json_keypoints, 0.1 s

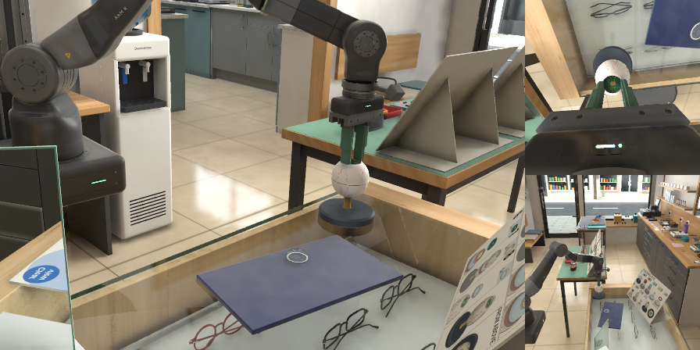R 568 414 934, 1 0 -100, 0 -100 0, 30. Camera 1195 -416 1264, -69 64 -35, 67 74 4
{"arm": {"points": [566.9, 413.8, 1053.8, 567.8, 439.0, 933.9, 567.8, 388.7, 933.8]}}

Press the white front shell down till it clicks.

{"arm": {"points": [566.0, 413.5, 1039.7, 566.7, 438.3, 919.6, 566.7, 388.1, 919.8]}}
